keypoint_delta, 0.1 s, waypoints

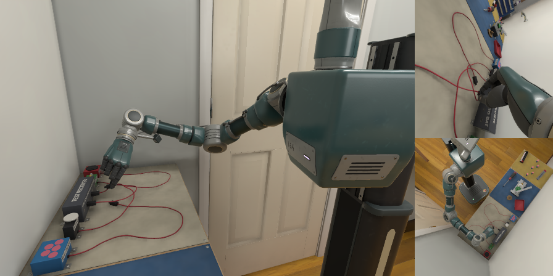R -297 332 615, -41 90 -15, 30 -3 -95, 0, tips 13 35 125, 16 57 126, 6 45 63, -10 42 56, -22 42 51. Base. Camera 383, 0 28 96, 100 -1 0

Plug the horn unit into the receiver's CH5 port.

R471505516501499486500499495t505513496i502487496m500500500r499501500l501499500 B500500500
